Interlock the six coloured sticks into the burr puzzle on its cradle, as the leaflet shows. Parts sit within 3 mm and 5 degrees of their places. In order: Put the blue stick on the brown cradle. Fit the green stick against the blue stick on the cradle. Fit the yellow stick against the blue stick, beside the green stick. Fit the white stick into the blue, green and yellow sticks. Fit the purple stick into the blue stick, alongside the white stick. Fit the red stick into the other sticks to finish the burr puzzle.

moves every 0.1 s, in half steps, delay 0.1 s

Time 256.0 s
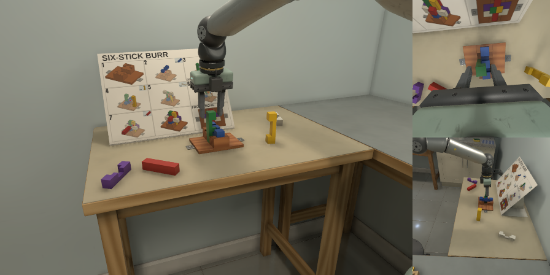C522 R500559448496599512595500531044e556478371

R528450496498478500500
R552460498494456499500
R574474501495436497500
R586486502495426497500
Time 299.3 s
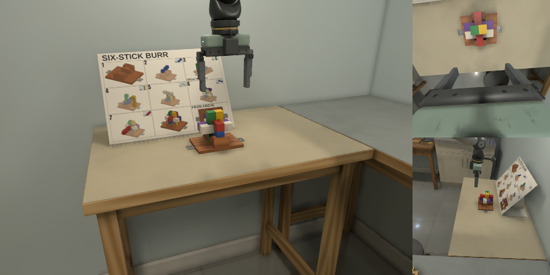C522 R510537429500600500595500531110e559455356

done
